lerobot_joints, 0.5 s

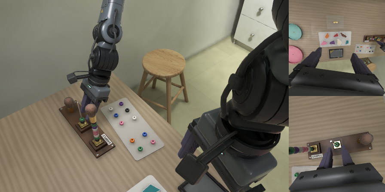R joints -11 45 -35 78 -3 -30 -107, 343 -439 68, 42 -15 -89, -35 -94 0, 30. L joints 82 13 -99 75 -68 -2 -61, 535 14 375, 4 -17 -98, -53 -84 12, 94. Torso joints 728. Base. Camera 753 34 759, -60 -36 -71, -52 86 0
{"right_j1.pos": -11.0, "right_j2.pos": 45.4, "right_j3.pos": -34.6, "right_j4.pos": 78.4, "right_j5.pos": -3.1, "right_j6.pos": -30.4, "right_j7.pos": -106.5, "right_grip.pos": 32, "left_j1.pos": 82.2, "left_j2.pos": 13.5, "left_j3.pos": -99.0, "left_j4.pos": 75.2, "left_j5.pos": -68.0, "left_j6.pos": -2.1, "left_j7.pos": -60.6, "left_grip.pos": 100, "t1.pos": 728.2, "forward.pos": 0.0, "left.pos": 0.0, "turn_left.pos": 0.0}

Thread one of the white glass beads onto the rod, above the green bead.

{"right_j1.pos": -18.9, "right_j2.pos": 44.7, "right_j3.pos": -40.7, "right_j4.pos": 91.1, "right_j5.pos": 9.1, "right_j6.pos": -39.6, "right_j7.pos": -109.4, "right_grip.pos": 32, "left_j1.pos": 82.2, "left_j2.pos": 13.4, "left_j3.pos": -99.0, "left_j4.pos": 75.2, "left_j5.pos": -67.9, "left_j6.pos": -2.1, "left_j7.pos": -60.5, "left_grip.pos": 100, "t1.pos": 728.2, "forward.pos": -0.1, "left.pos": 0.1, "turn_left.pos": 0.0}
